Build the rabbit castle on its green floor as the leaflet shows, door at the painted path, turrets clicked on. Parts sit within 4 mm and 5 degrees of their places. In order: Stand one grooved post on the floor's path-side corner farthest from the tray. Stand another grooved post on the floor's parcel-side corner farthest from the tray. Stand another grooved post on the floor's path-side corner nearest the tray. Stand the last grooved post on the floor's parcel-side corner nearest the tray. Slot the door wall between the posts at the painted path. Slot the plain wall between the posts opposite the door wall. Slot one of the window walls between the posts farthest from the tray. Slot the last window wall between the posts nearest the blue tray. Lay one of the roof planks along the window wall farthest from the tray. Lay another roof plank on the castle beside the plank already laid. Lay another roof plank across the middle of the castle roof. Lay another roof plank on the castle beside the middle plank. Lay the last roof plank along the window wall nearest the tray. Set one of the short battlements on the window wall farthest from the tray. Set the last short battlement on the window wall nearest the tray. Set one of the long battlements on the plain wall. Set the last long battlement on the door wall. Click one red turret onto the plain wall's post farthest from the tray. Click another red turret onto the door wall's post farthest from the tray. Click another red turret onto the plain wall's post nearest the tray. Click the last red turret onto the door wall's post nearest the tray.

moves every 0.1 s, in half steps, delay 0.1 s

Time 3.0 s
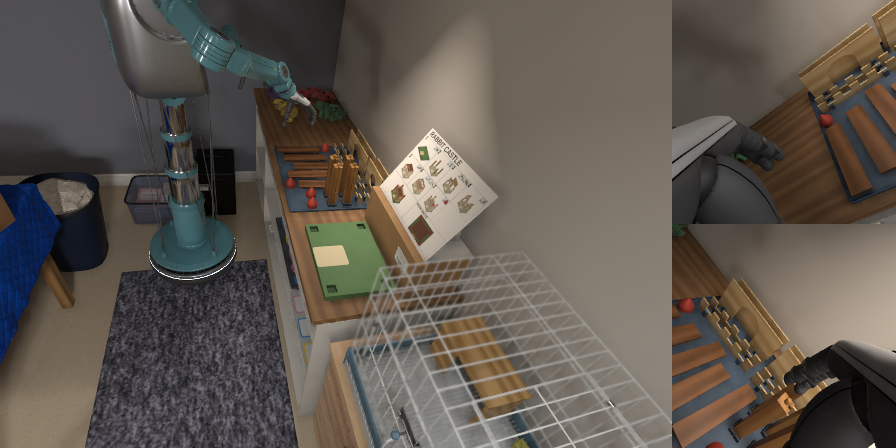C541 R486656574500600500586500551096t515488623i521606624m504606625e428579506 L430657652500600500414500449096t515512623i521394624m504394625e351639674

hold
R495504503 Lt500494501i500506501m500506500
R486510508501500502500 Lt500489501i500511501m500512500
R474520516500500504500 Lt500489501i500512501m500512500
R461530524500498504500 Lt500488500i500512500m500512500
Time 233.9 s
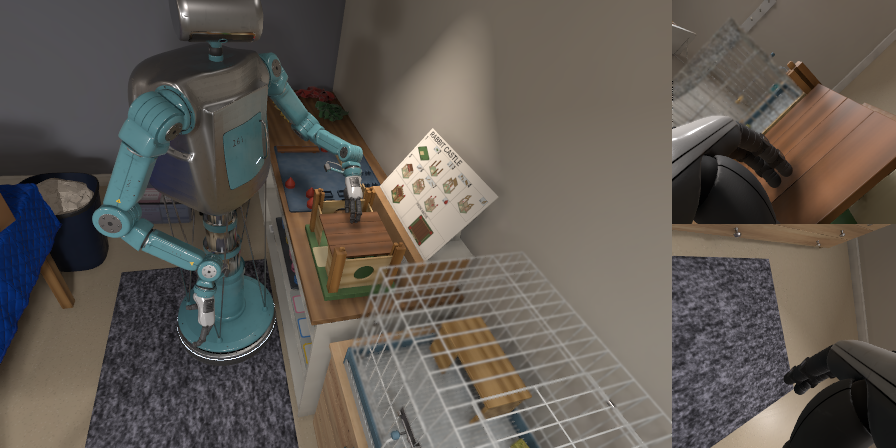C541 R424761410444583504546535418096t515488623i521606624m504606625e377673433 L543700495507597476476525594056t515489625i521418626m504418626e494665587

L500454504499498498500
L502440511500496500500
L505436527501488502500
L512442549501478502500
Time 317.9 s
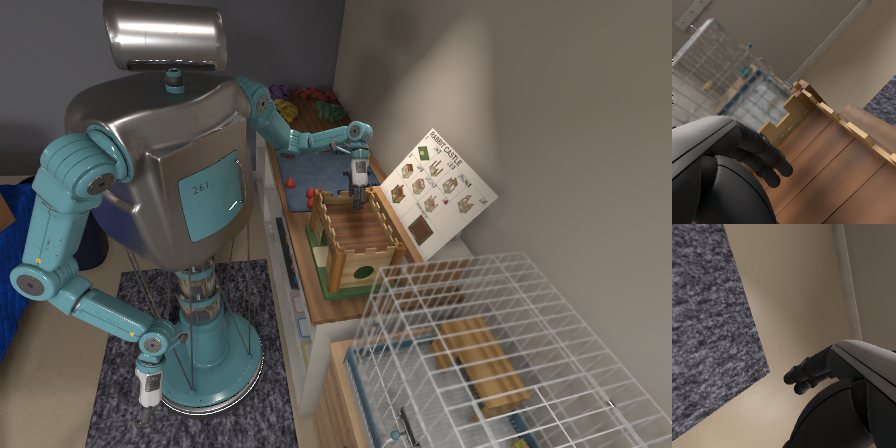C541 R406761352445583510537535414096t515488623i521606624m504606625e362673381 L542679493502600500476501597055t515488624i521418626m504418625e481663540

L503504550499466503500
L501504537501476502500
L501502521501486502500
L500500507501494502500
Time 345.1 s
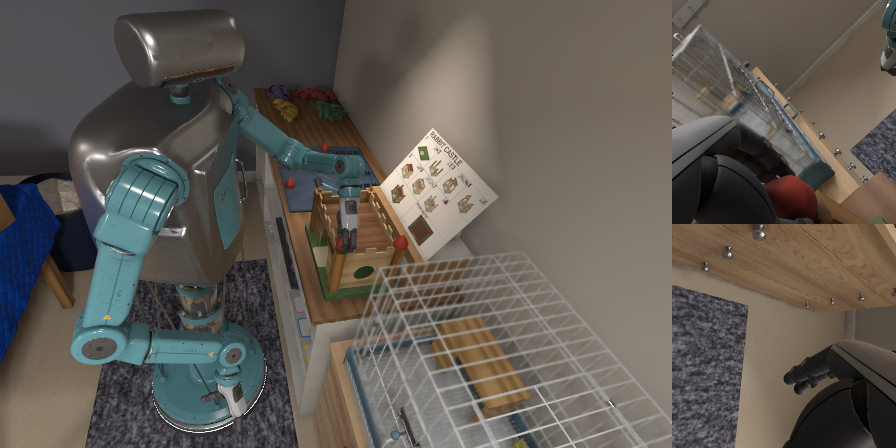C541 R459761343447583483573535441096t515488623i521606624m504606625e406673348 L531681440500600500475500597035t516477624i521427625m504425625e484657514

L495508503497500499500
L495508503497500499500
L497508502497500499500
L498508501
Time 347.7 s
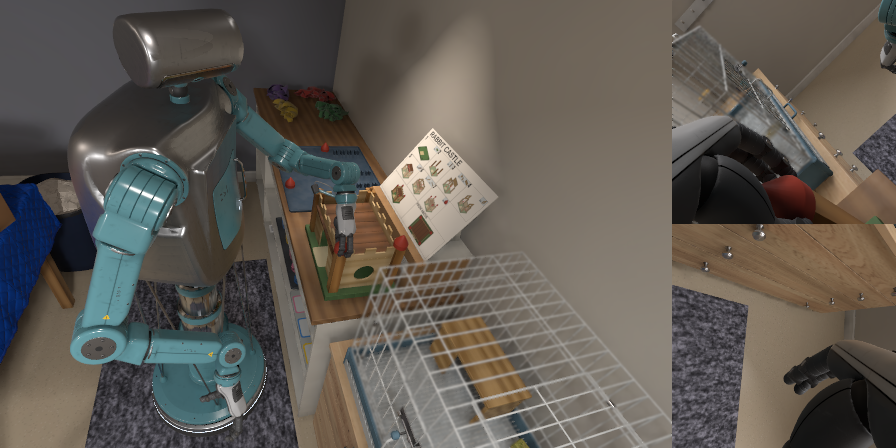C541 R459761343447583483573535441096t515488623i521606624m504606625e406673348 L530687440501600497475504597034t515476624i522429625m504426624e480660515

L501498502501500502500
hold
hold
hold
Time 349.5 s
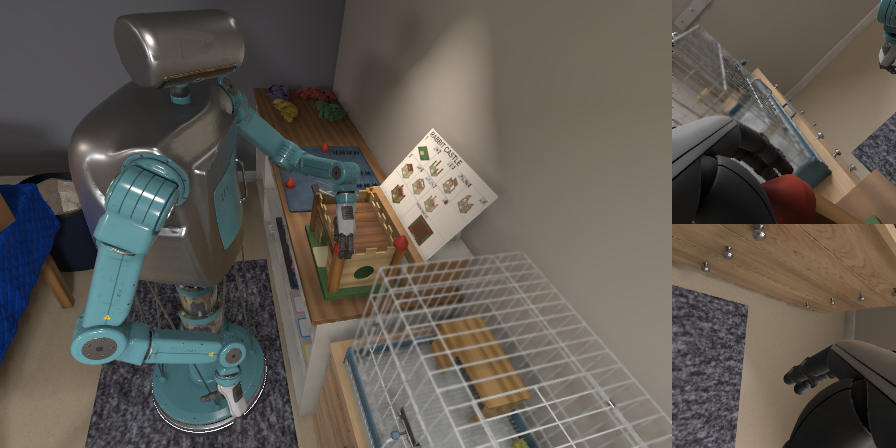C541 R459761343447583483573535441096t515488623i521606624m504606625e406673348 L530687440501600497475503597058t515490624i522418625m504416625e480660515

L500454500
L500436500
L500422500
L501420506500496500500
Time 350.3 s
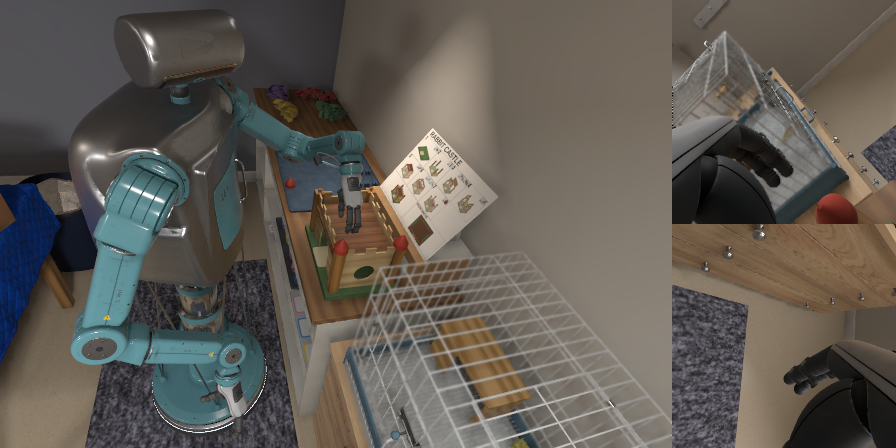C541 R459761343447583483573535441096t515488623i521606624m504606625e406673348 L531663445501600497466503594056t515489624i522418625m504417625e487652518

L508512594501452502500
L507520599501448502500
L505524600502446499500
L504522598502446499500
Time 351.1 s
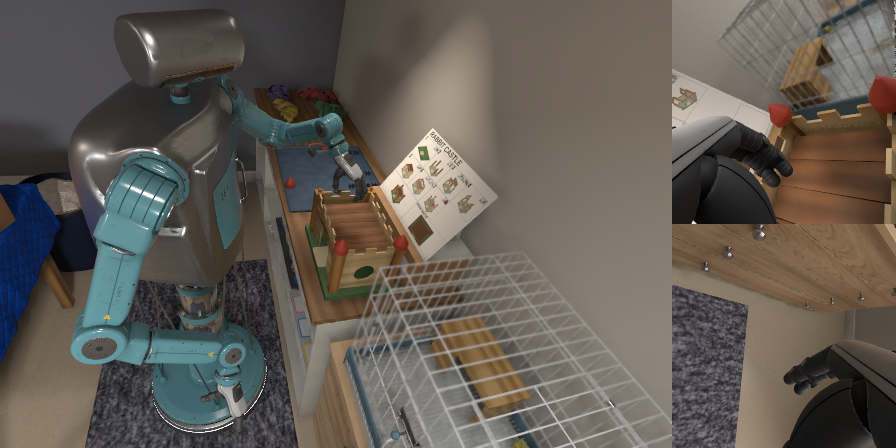C541 R459761343447583483573535441096t515488623i521606624m504606625e406673348 L533669486502600499411502545056t515489624i522418625m504417625e465654542

L491522595502446499500
L487522593502446499500
L483522590501446502500
L480524590501446502500
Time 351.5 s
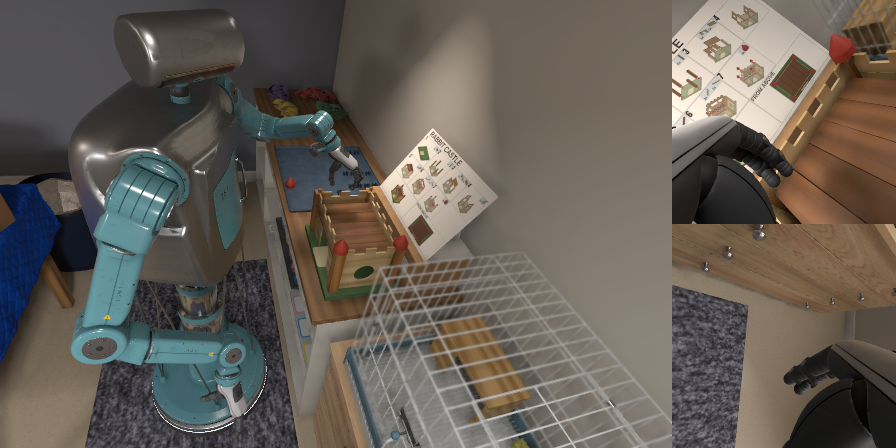C541 R459761343447583483573535441096t515488623i521606624m504606625e406673348 L531674506502600500400502505056t515489624i522418625m504417625e452654549

L476528590501446502500
L470534589501446502500
L465542588501446502500
L462548587501446502500
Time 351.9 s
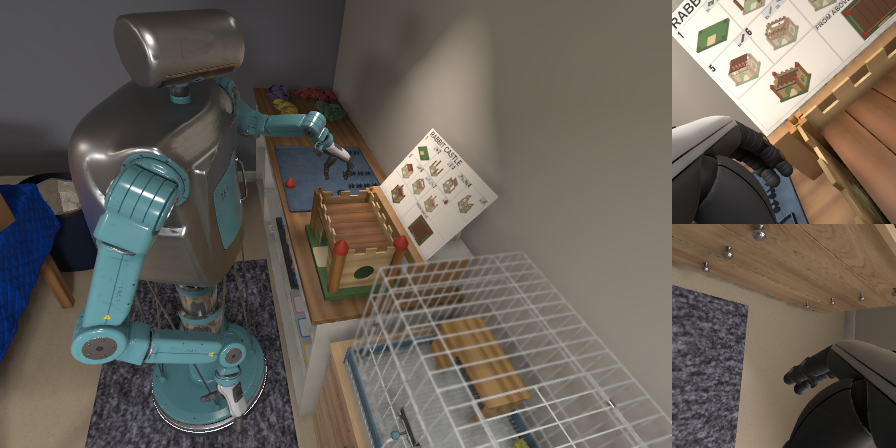C541 R459761343447583483573535441096t515488623i521606624m504606625e406673348 L526680526501600500406501465056t515489624i522418625m504417625e441654552

L460554584501446502500
L454556582501446502500
L452556582500446500500
L449558581500446500500
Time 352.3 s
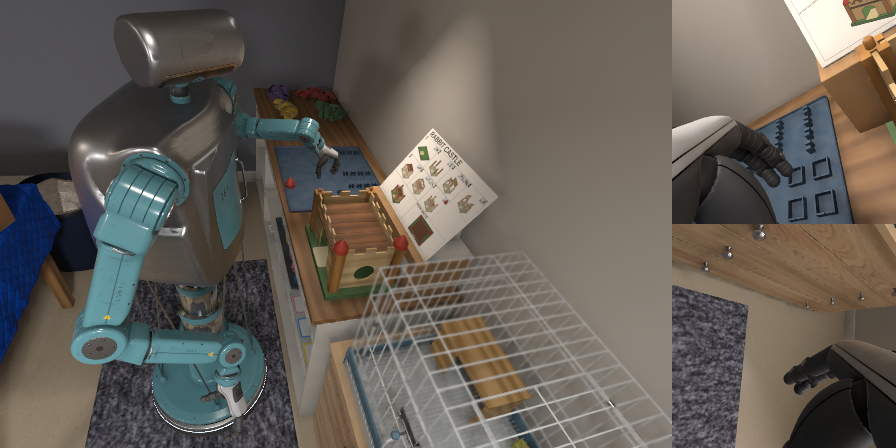C541 R459761343447583483573535441096t515488623i521606624m504606625e406673348 L517691545500600500427500431056t515489624i522418625m504418625e431657550

L443560580501446502500
L441560579501446502500
L440560577501446502500
L439560576501446502500
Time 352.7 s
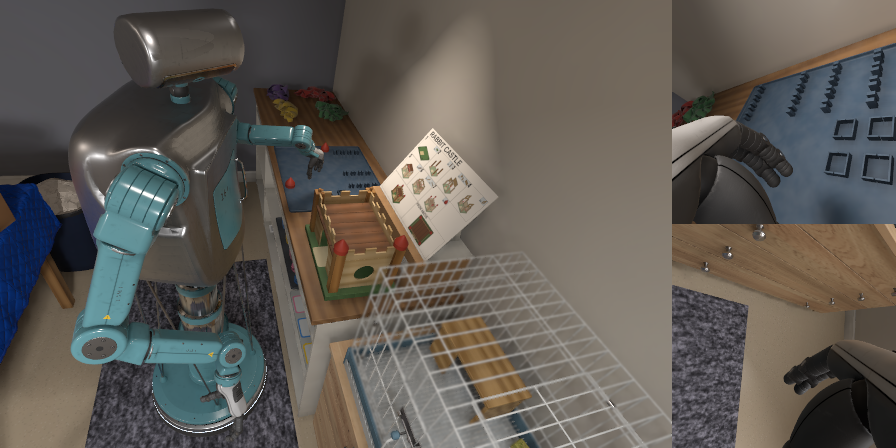C541 R459761343447583483573535441096t515488623i521606624m504606625e406673348 L506703562500600500461500408056t515489624i522418625m504418625e422661545

L436560575500446500500e488514481
L435558573500446500500
L439554568500452500500
L449546558501458502500
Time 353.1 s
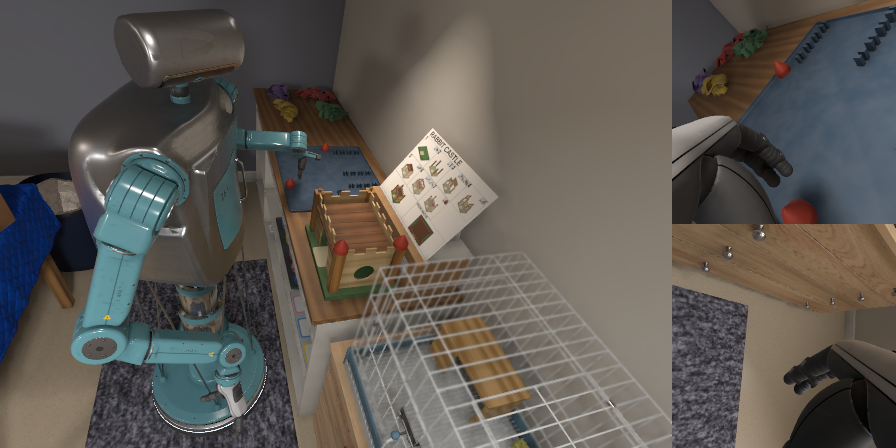C541 R459761343447583483573535441096t515488623i521606624m504606625e406673348 L492716579500600499500499400056t515489624i522418625m504418625e419664541

L463534539501470502500
L477522524500482500500
L488510512500492500500
hold
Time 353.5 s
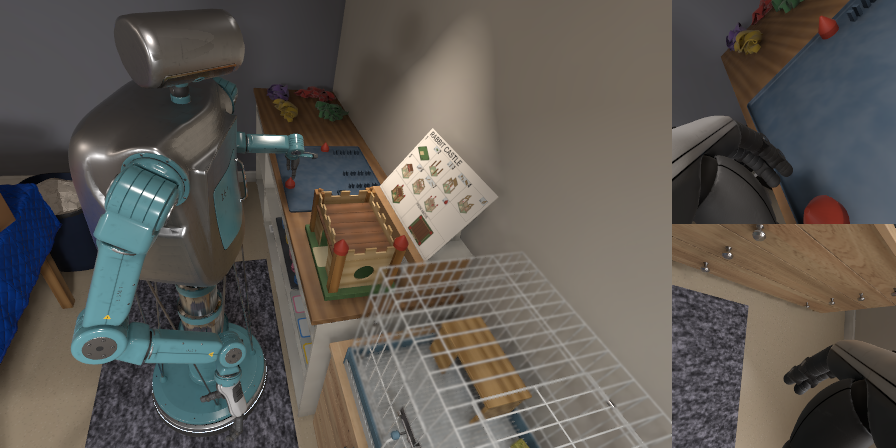C541 R459761343447583483573535441096t515488623i521606624m504606625e406673348 L483723589500600499524499403056t515489624i522418625m504418625e420666539

hold
hold
L502506499
L503514498
L502524496
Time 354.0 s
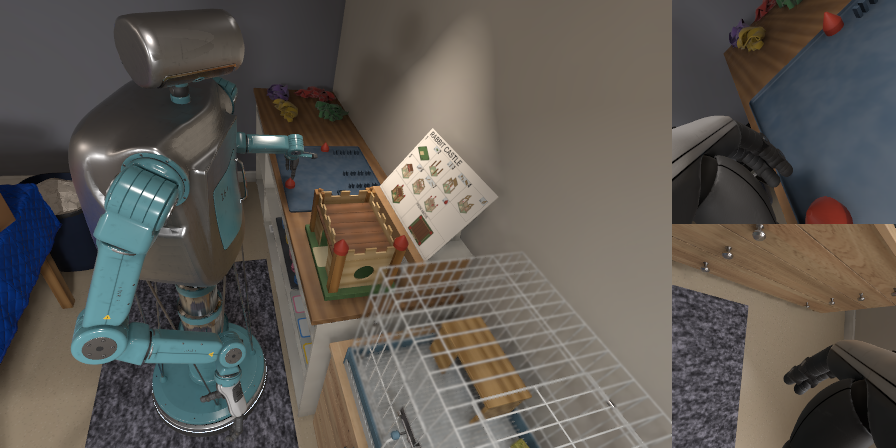C541 R459761343447583483573535441096t515488623i521606624m504606625e406673348 L483724589500600499525500403056t515489624i522418625m504418625e421666539

L501530497
L500536500
L500538500
L502536499
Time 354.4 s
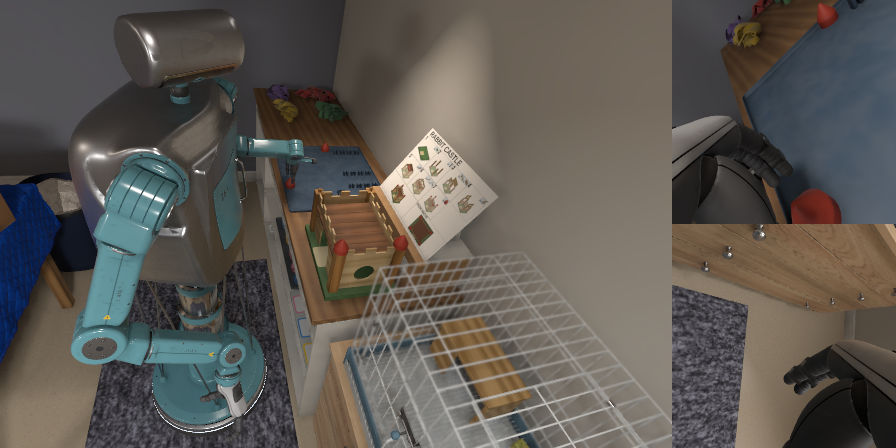C541 R459761343447583483573535441096t515488623i521606624m504606625e406673348 L483730589500600499525499403056t515489624i522418625m504418625e422668537

L502534499e510504496
L500526500e507502500
L498516501502498499500
L500508500
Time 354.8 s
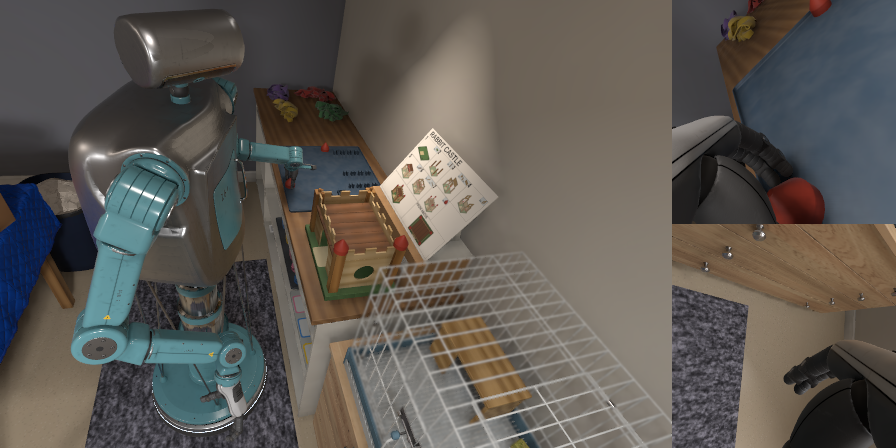C541 R459761343447583483573535441096t515488623i521606624m504606625e406673348 L483737589500600499525499403056t515489624i522418625m504418625e424669536

L500502500500500500500
L500500500
hold
Lt500497500i500503500m500502500
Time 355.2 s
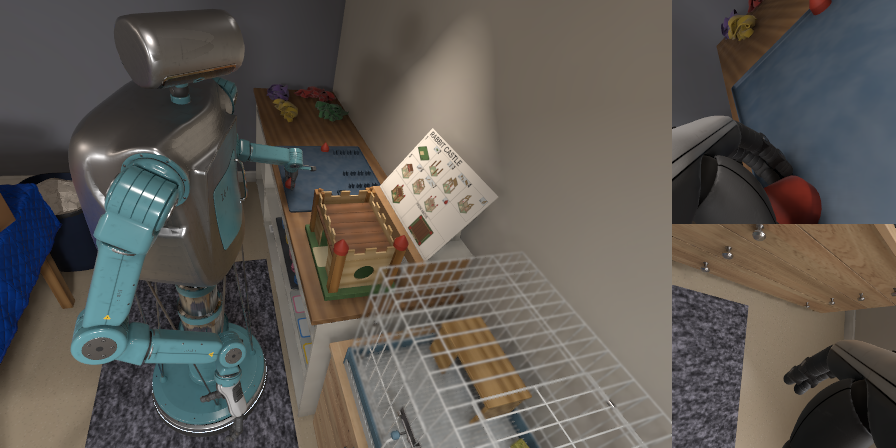C541 R459761343447583483573535441096t515488623i521606624m504606625e406673348 L483738589500600500525500403056t515489624i522418625m504418625e425669536

Lt500491500i500508500m500508500
Lt500489500i500511500m500512500
Lt500496500i499503500m500501500
Lt501486498i499509499m500503500
Lt502474493i499516496m500506498
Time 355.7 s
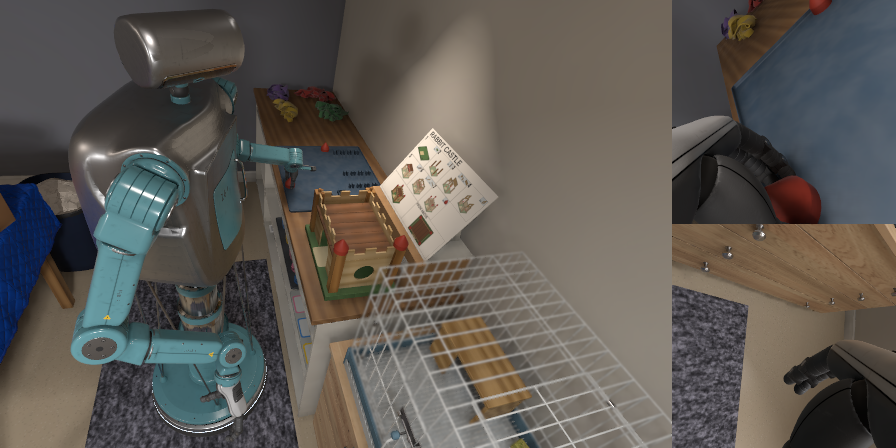C541 R459761343447583483573535441096t515488623i521606624m504606625e406673348 L483738589500600500525500403040t515481624i521426625m504426625e425669536

Lt503467489i499522494m500511497
Lt502470490
Lt502476493i500519495m501510498
Lt501481495i500516496m501509498
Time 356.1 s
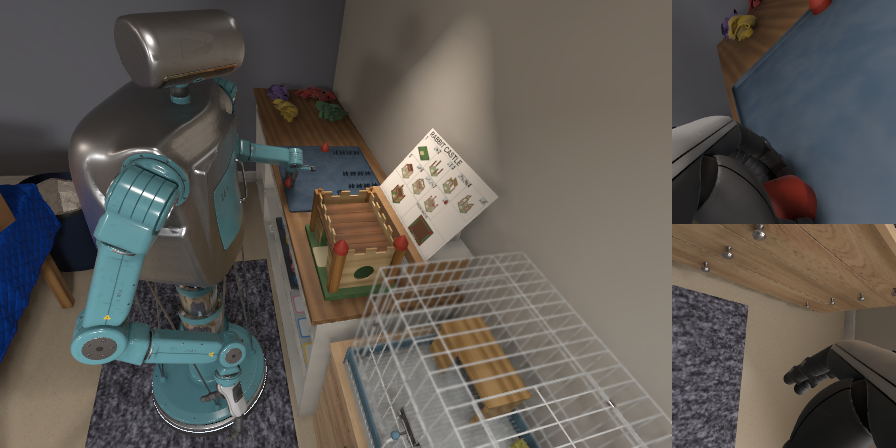C541 R459761343447583483573535441096t515488623i521606624m504606625e406673348 L483738589500600500525500403035t516476623i521427625m504425625e425669536

Lt501482496i500515497m501508499
L500498500t501485497i499512498m500507499
L500488500t501487497i499511498m500506499
L502476499t501487497i499509498m500505499
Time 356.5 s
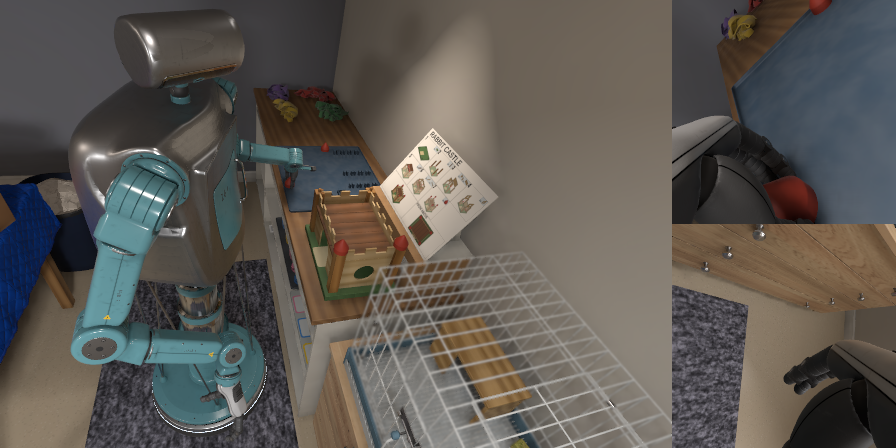C541 R459761343447583483573535441096t515488623i521606624m504606625e406673348 L483738589500600500525500403036t515478624i522428625m504426625e425669536

L507458493500504500500t501488498i499508499m500504499
L517442485500510500500
L534434472500522500500
L554432457500530500500t501485497i500510498e500486519
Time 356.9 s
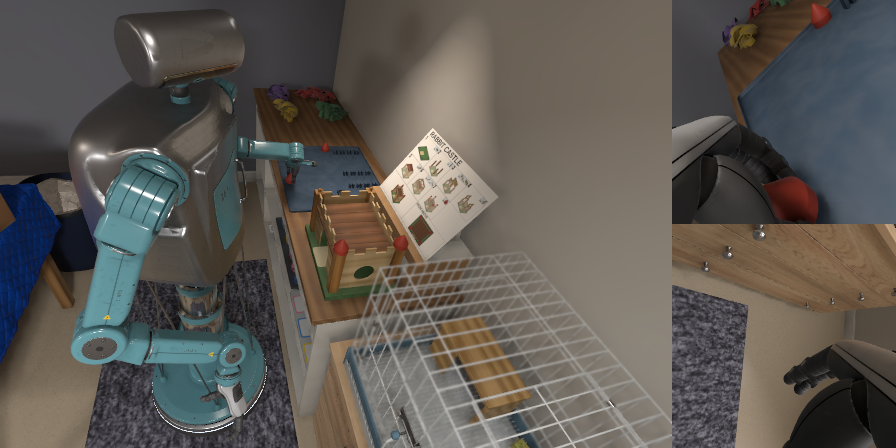C541 R459761343447583483573535441096t515488623i521606624m504606625e406673348 L485730587500600500522500402036t515478624i521428626m504426625e422668537

L570432445501538502500t501484496i500510497m500505498
L579434437498544501500t501481496i500513497m500507498
L583434432498548501500t501482496i499512497
L583434432500548500500t501481495i499513497
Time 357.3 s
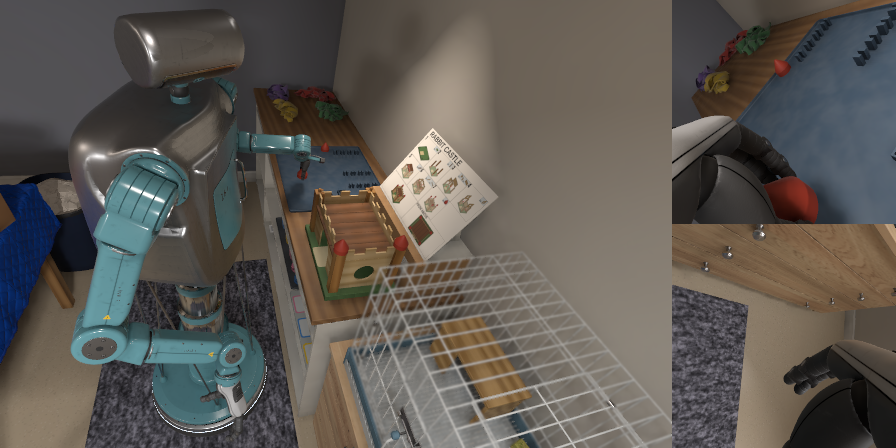C541 R459761343446583483573535441096t515488623i521606624m504606625e406673348 L499715576500600500494500400036t515478624i522428625m504426625e424665541

L583436432499548498500t501480495
L583436432499548498500e550482521
L583436432500548500500
L584434434498548501500
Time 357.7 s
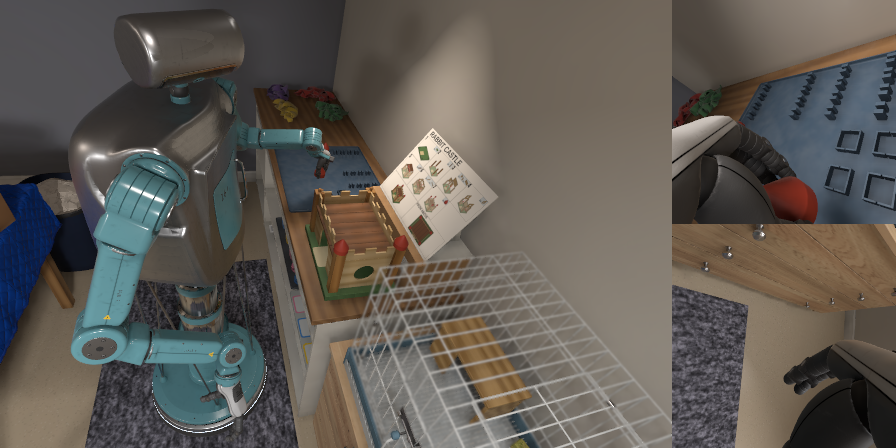C541 R459761343446583483573535441096t515488623i521606624m504606625e406673348 L517701561500600501459501409035t515478624i521428625m503426625e434662545

L586434433497548499500
L585436431499548498500t502481495
L583438432499548498500
L583442432499548498500
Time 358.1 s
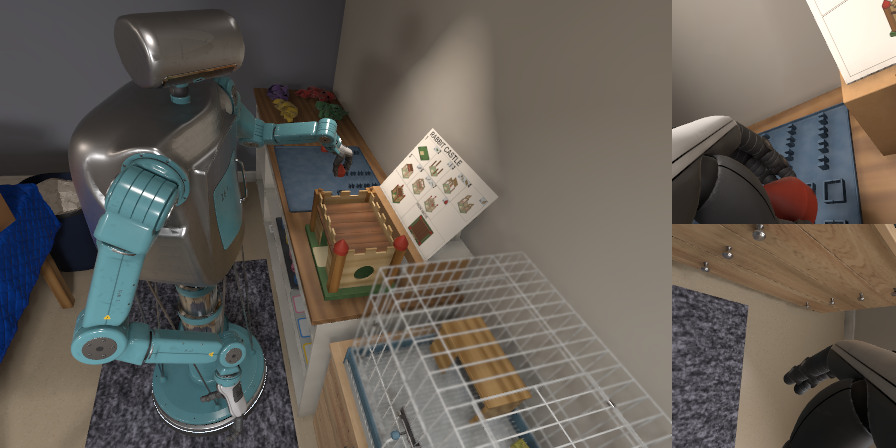C541 R459761343446583483573535441096t515488623i521606624m504606625e406673348 L535687546500600501430500429035t515478624i521428625m503426625e449659546

L585456431497548499500
L583474432497548499500
L572496441499542498500
L558514453499532498500
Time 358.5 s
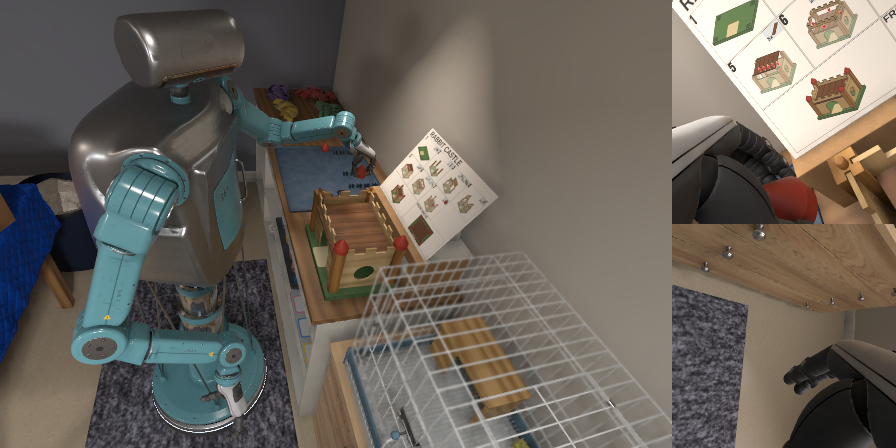C541 R459761343446583483573535441096t515488623i521606624m504606625e406673348 L553677531500600500409500458035t515478624i521428625m503426625e465654542

L536520471499520498500
L518518487499510498500
L506512494
hold
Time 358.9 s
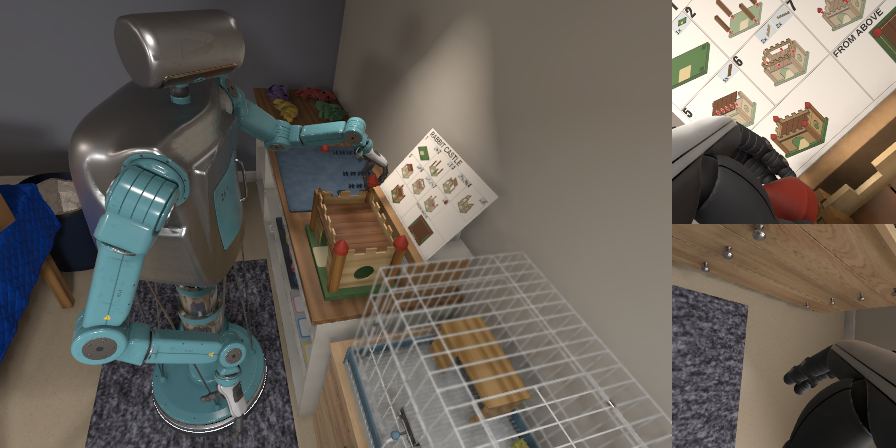C541 R459761343446583483573535441096t515488623i521606624m504606625e406673348 L561680524500600500403500475035t515478624i521428625m503426625e471654537

L500502500
hold
hold
L499502498501500497500
L499506498500500496500
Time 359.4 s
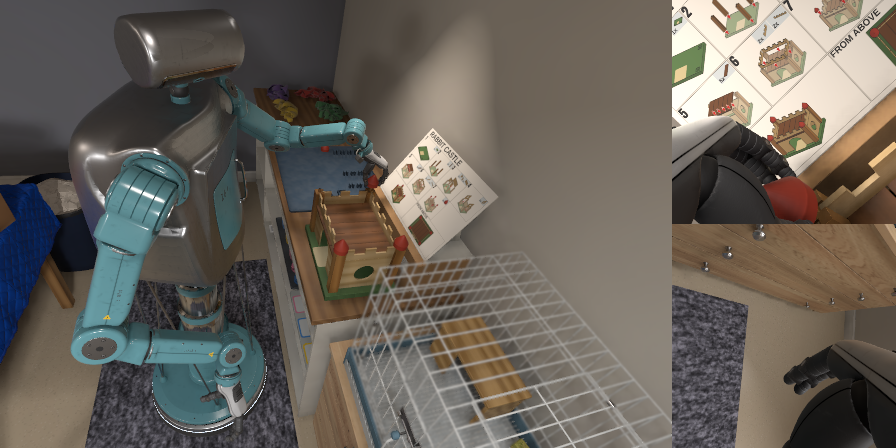C541 R459761343447583483573535441096t515488623i521606624m504606625e406673348 L562681524500600500403500475035t515478624i521428625m503426625e471654537

L501508497500500496500
L501506497500500496500
L501506497
L500506500
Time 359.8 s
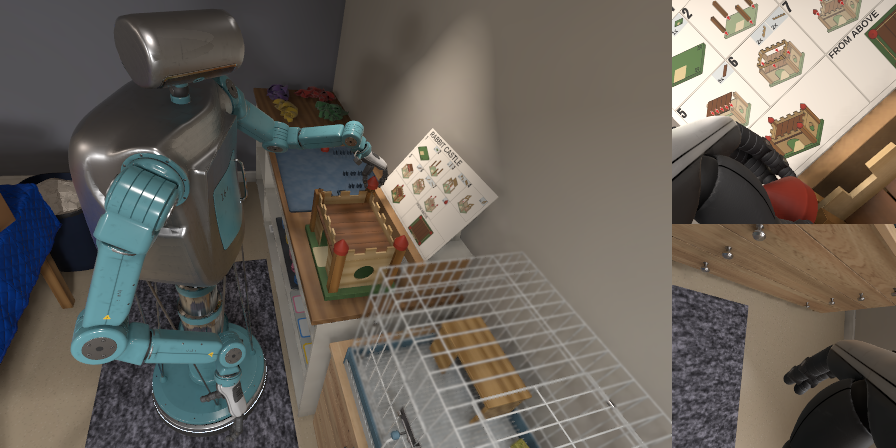C541 R459761343447583483573535441096t515488623i521606624m504606625e406673348 L562682523504600500403503475035t515478624i521428625m503426625e469656537

L500508500
L500508500
L500508500
L500510500
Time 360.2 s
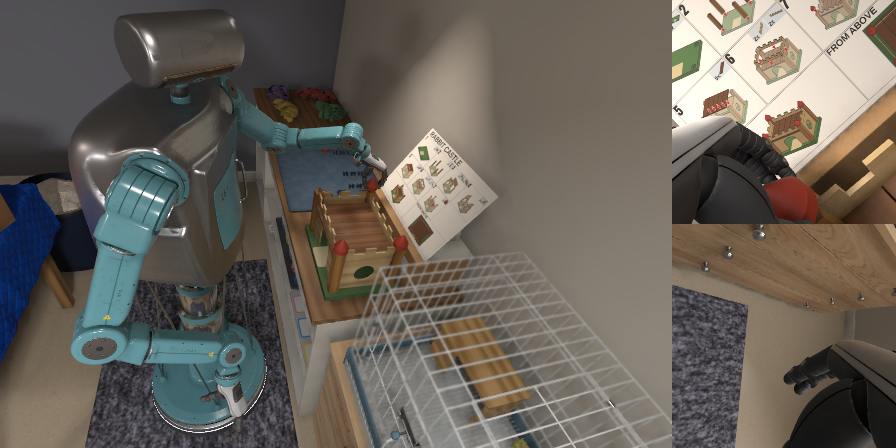C541 R459761343447583483573535441096t515488623i521606624m504606625e406673348 L562684523504600500403504475035t515478624i521428625m503426625e469656537

L500510500
L499510498
hold
L500502500
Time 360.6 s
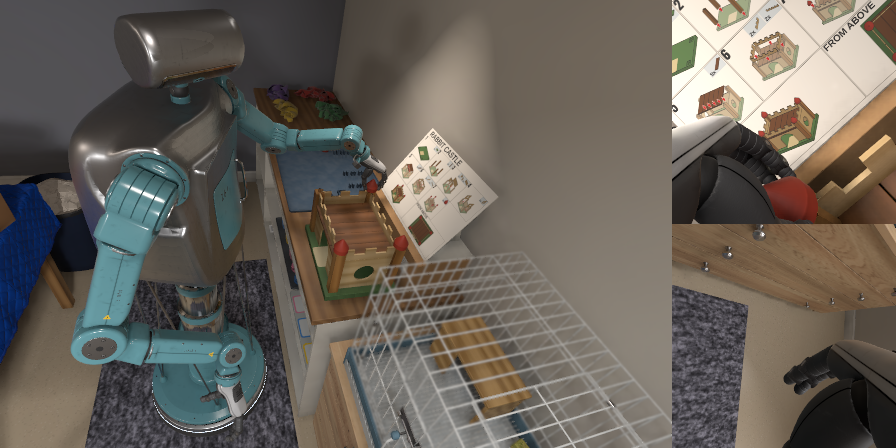C541 R459761343447583483573535441096t515488623i521606624m504606625e406673348 L562686523504600500403504475035t515478624i521428625m503426625e468657537

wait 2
Lt502472492i499519495m501511497
Lt503467488i499523493m501513496
Lt503466488
hold
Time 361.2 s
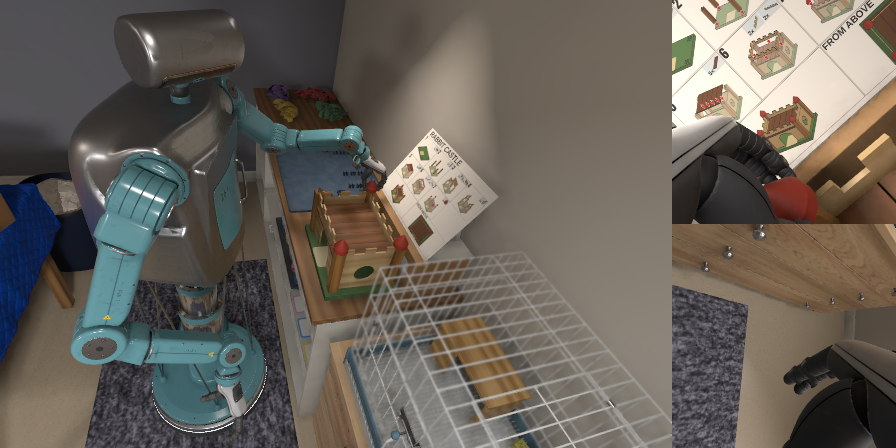C541 R459761343447583483573535441096t515488623i521606624m504606625e406673348 L562686523504600500403504475034t515477624i521429625m504427625e468657537

L500502500
L500506500
L500510500t502473492i499518495m501511497
L500514500t502474492i499517495m501510497
L498518501t503471491i499520494m501511497
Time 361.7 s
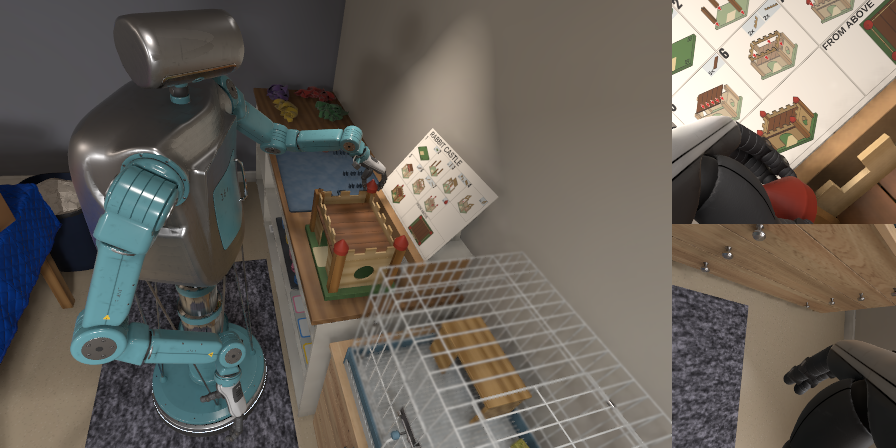C541 R459761343447583483573535441096t515488623i521606624m504606625e406673348 L562686523504600500403504475034t515477624i522429625m504427625e468657537

L498520501t503468489i498522493m501512496
L497524499t503466488i498522493m501513496
L497528499
L498530501
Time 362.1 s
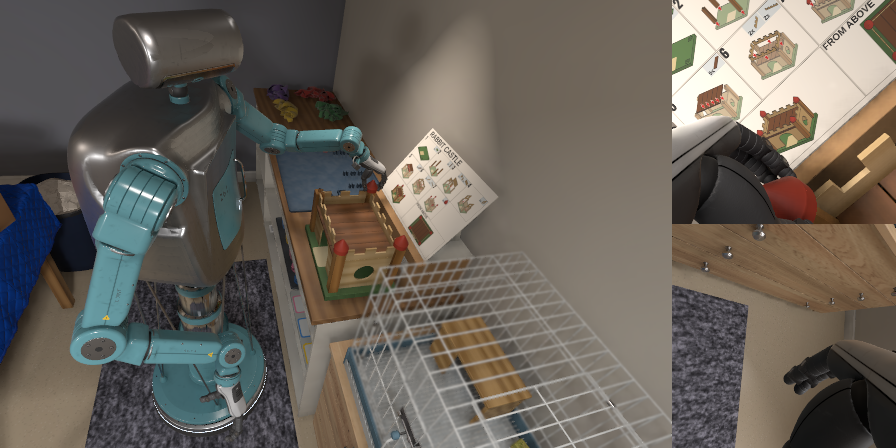C541 R459761343447583483573535441096t515488623i521606624m504606625e406673348 L562687523505600500403505475034t515477624i521429625m504427625e468657536

L501500502499500503500
hold
hold
L497502499
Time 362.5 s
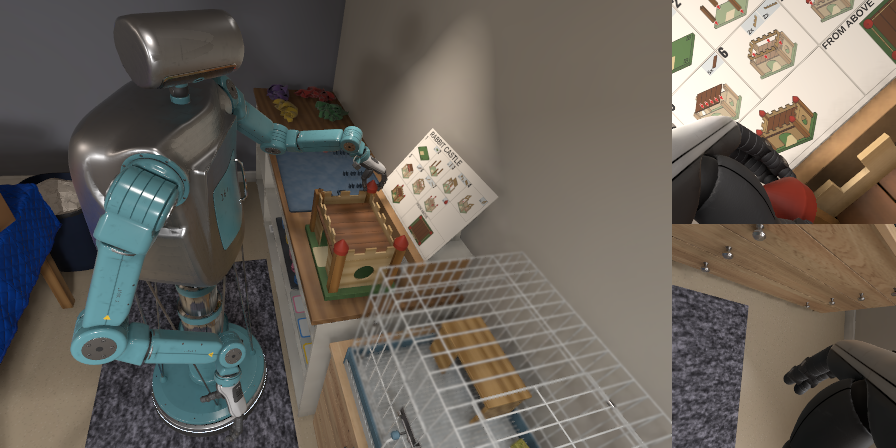C541 R459761343447583483573535441096t515488623i521606624m504606625e406673348 L562687523504600499403504475034t515477624i521430625m504427625e468657536

hold
hold
L500502500t502479495i500513497m500507499
L497502499t500496500i500502500m500501500
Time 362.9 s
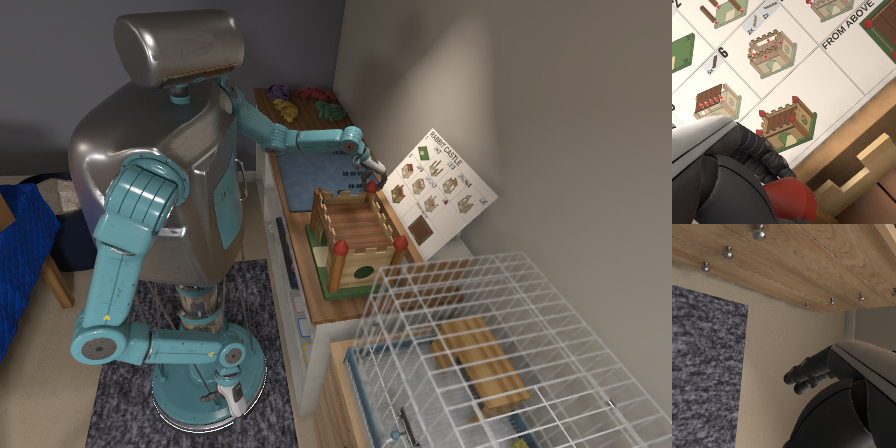C541 R459761343447583483573535441096t515488623i521606624m504606625e406673348 L562687523504600499403504475034t515477624i521430625m504427625e468657536

Lt500501500i500499500m500499500
Lt500501500i499498500m500499500
Lt500501500m500498500
Lt500502500i500498500m500498500
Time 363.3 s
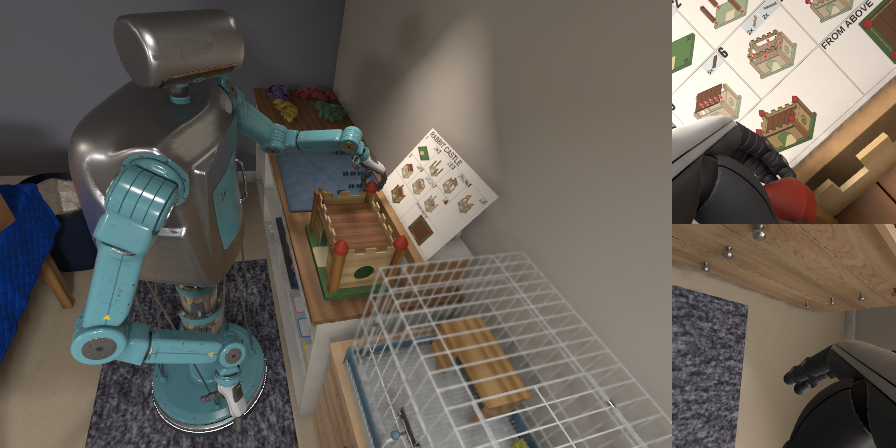C541 R459761343447583483573535441096t515488623i521606624m504606625e406673348 L562687523504600499403504475038t515480624i521428625m504425625e468657537

Lt500509500i500492500m500492500
Lt501512500i500489500m500491500
Lt501512499i500492500m500494500
Lt501509499i500498500m500499500
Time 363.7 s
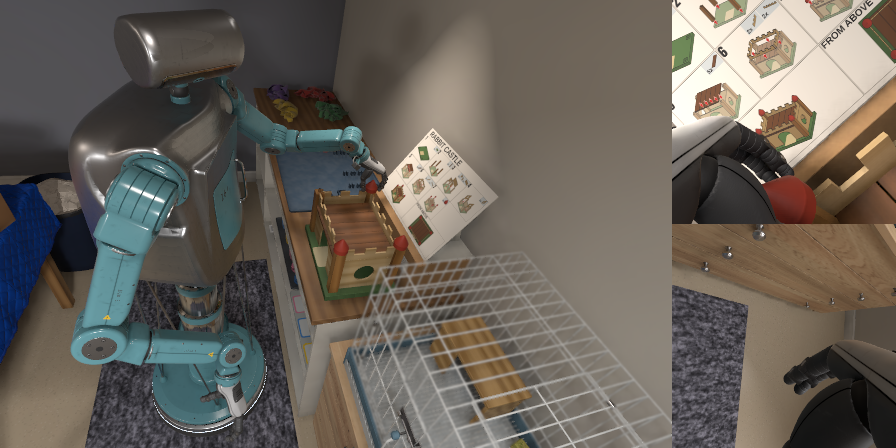C541 R459761343447583483573535441096t515488623i521606624m504606625e406673348 L562687523504600499403504475051t515485624i521421625m504419625e468657537

L500496500i500501500m500502500
L500486500t500499500
L501468502t500496501
L501448502t500495501
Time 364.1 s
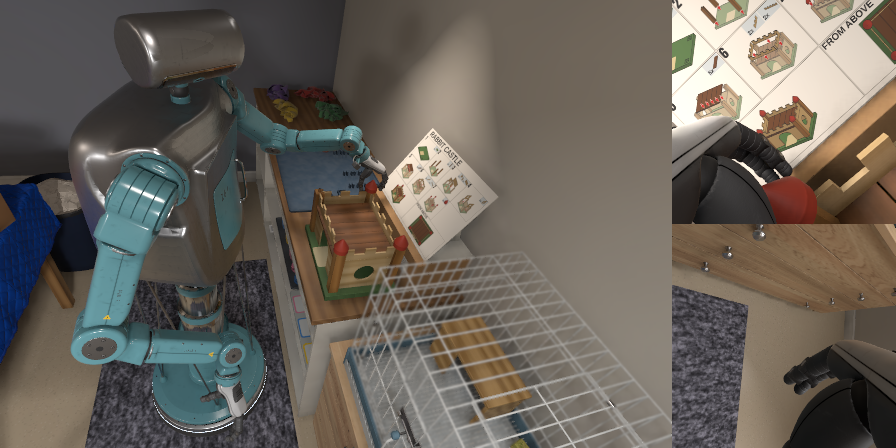C541 R459761343447583483573535441096t515488623i521606624m504606625e406673348 L562686523504600499403504475060t516493624i521418625m504418625e468657537

L499432503
L496424505
L491430512
L485454528
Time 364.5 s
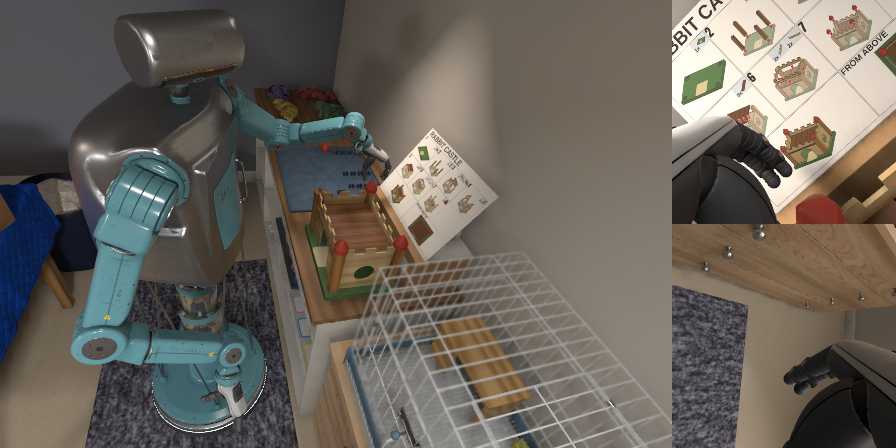C541 R459761343447583483573535441096t515488623i521606624m504606625e406673348 L561672524504600499403504475055t516489625i521418625m504418625e471653539

L475486546499500503500
L467524560
L462550568501500502500
L460566569501500502500
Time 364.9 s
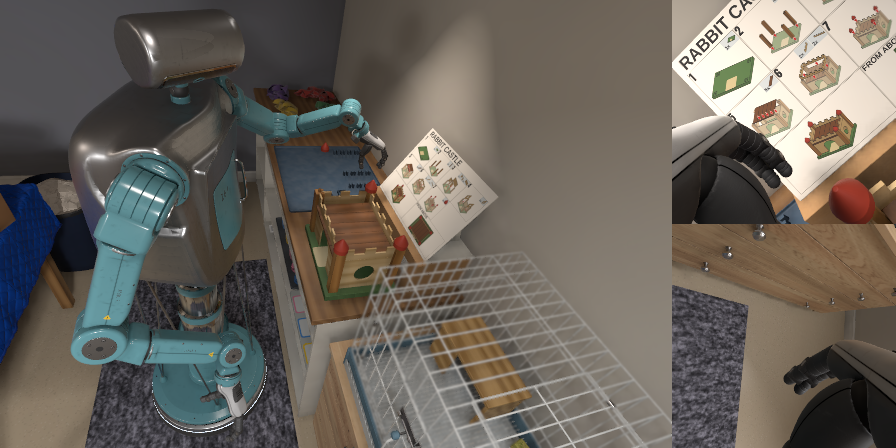C541 R459761343447583483573535441096t515488623i521606624m504606625e406673348 L556669533503600499403503475055t516488625i521418625m504418625e467651544

L462572568
L462576568501500502500
L462578568
L462576568
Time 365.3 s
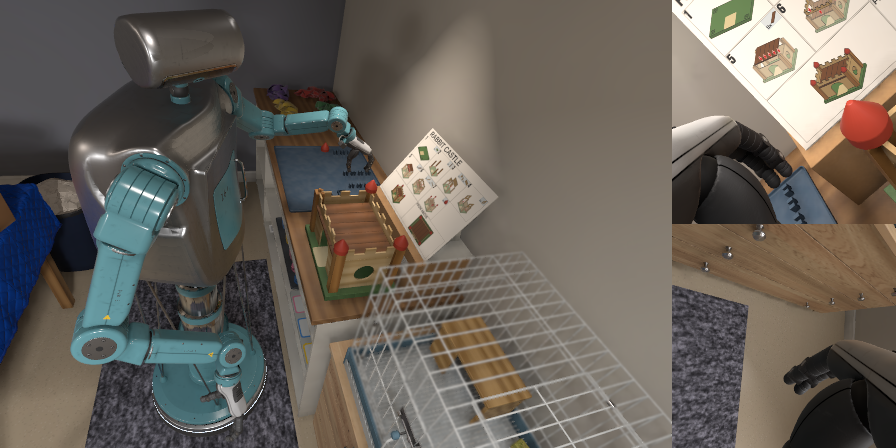C541 R459761343447583483573535441096t515488623i521606624m504606625e406673348 L548684548502600500403502475055t516488625i521418625m504418625e453652550

L462576568501500502500
L462576568
L462576568
L462576568499500503500
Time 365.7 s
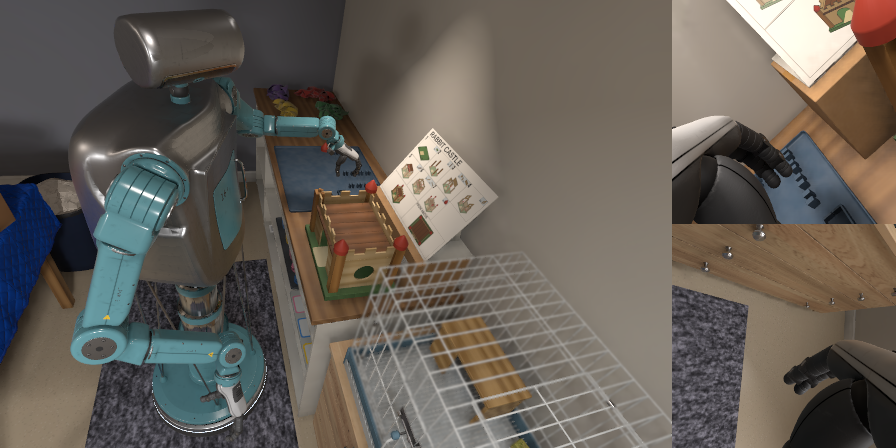C541 R459761343447583483573535441096t515488623i521606624m504606625e406673348 L540700563501600500403501475055t516488625i521418625m504418625e443653552

L463572565
L466566559
L472556550
L480540536
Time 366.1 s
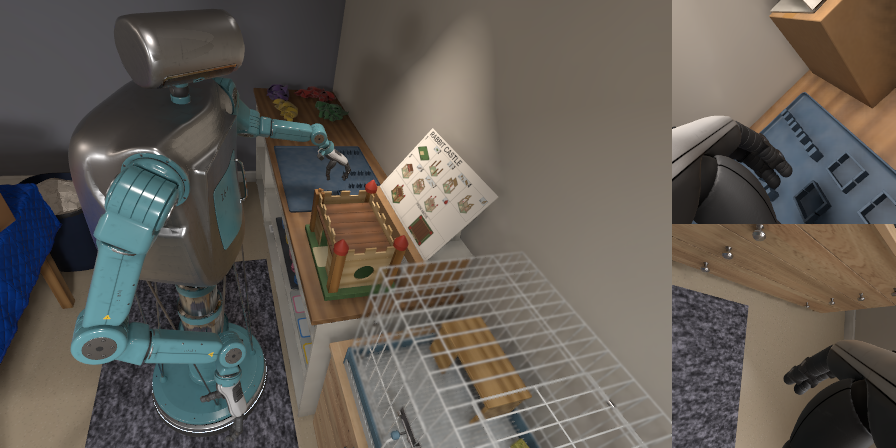C541 R459761343447583483573535441096t515488623i521606624m504606625e406673348 L532716577500600499403500475055t516488625i521418625m504418625e440654552

L489524521
L495510508
hold
hold
